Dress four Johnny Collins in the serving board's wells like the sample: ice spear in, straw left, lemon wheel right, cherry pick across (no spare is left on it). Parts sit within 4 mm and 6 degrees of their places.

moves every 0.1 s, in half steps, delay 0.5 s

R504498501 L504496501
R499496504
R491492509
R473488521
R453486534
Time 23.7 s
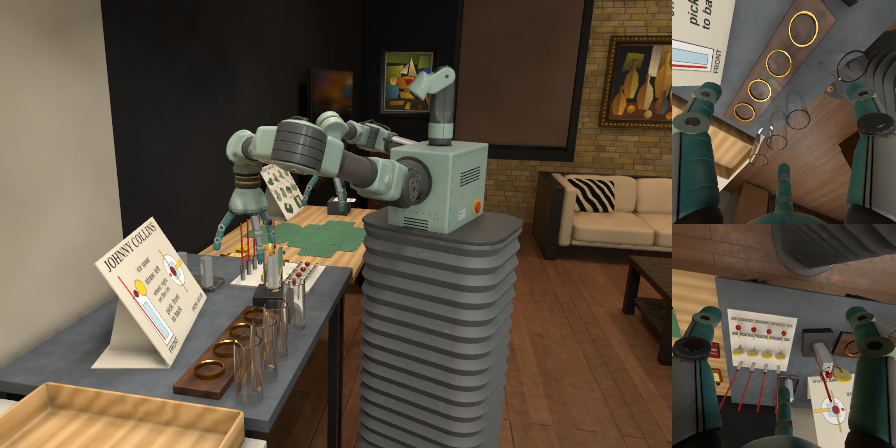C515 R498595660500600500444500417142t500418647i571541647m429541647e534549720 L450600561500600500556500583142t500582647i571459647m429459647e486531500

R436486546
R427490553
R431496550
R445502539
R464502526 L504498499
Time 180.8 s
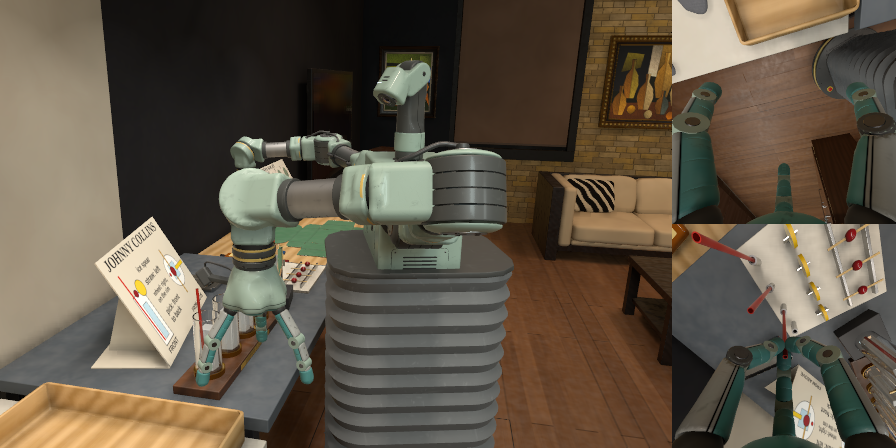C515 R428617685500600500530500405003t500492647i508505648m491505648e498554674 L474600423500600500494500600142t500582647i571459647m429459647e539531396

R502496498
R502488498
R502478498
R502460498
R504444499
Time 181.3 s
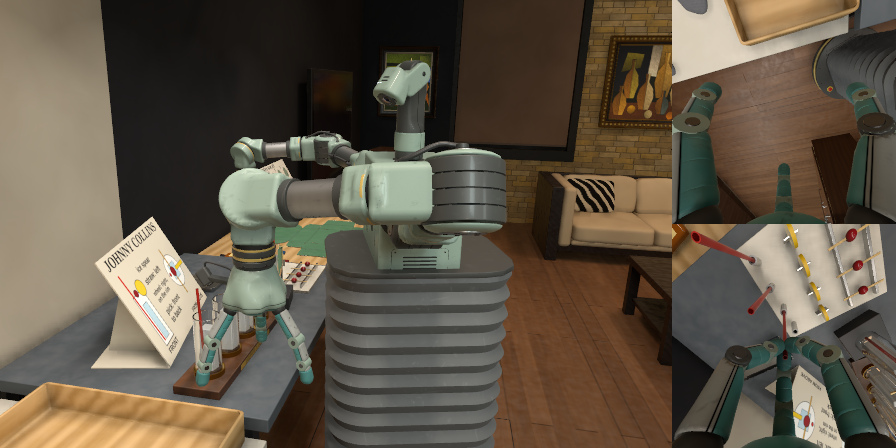C515 R428618685500600500530500405001t500493646i508504646m492505646e498554674 L474600423500600500494500600142t500582647i571459647m429459647e539531396

R502430496
R503422490
R504422470500498500500
R507426446500494500500
R509434412500490500500
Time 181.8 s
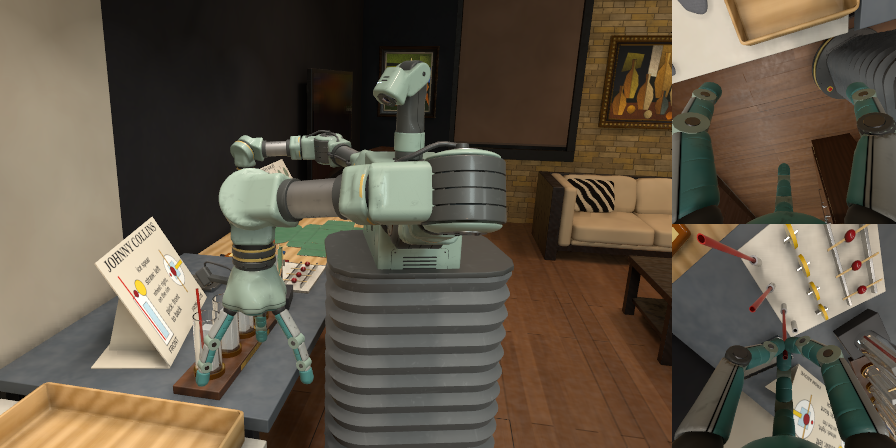C515 R428615685500600500530500405001t500493646i508504646m492505646e498553674 L474600423500600500494500600142t500582647i571459647m429459647e539531396

R510442386502488500500
R511446366500486500500t500505498i492498496
R512450356500486500500e485470488
R513452352500484498500
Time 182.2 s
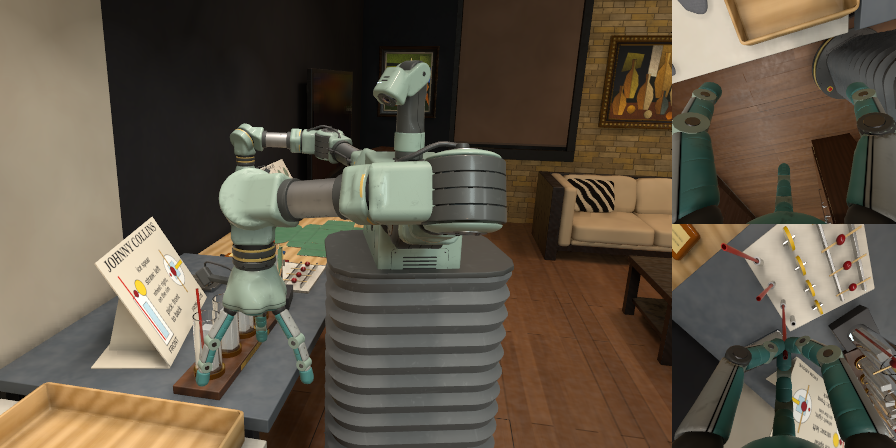C515 R428604683499600500531500405001t500493646i508504646m492505646e499549674 L474600423500600500494500600142t500582647i571459647m429459647e539531396

R513456350500484498500
R513458350500484498500
R513460348498484500500
R513462348498484500500
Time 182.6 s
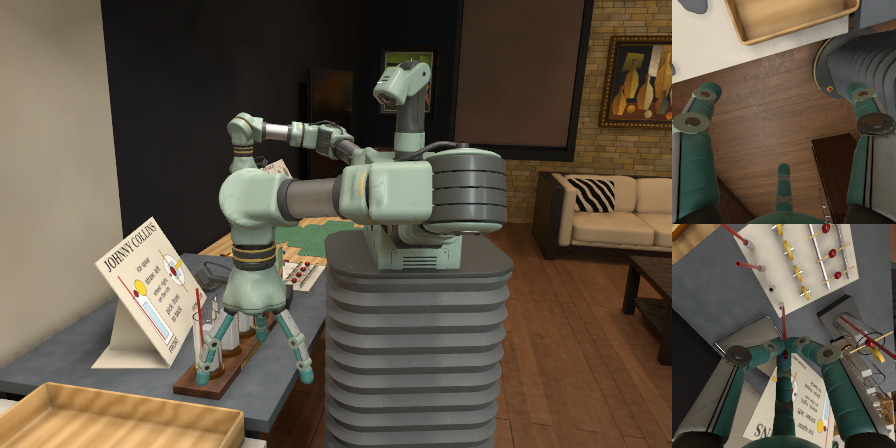C515 R429596667499600500536501407002t500493646i508504646m492505646e499546673 L474600423500600500494500600142t500582647i571459647m429459647e539531396

R513464348498484500500
R513466348498484500500
R513466348498484500500
R513468348498484500500
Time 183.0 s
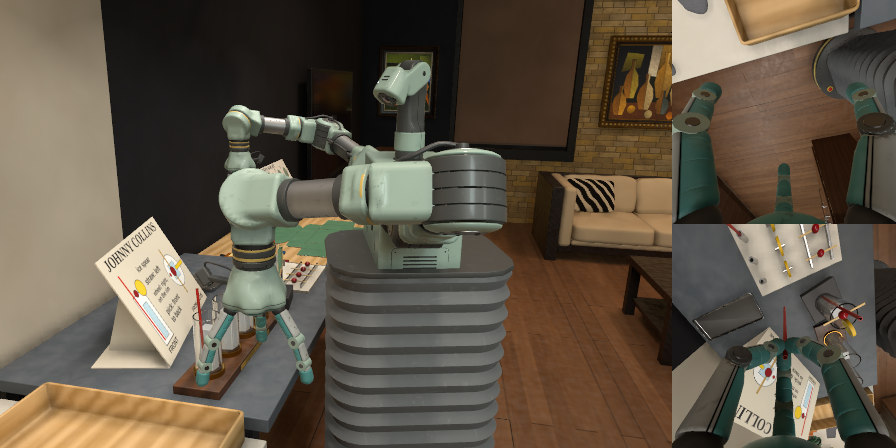C515 R430589645500600501544501410002t500493647i508505646m492505646e494541670 L474600423500600500494500600142t500582647i571459647m429459647e539531396

R513470348500484500500
R513474348500484500500e426464418
R513476348500484500500
R513476348498484500500
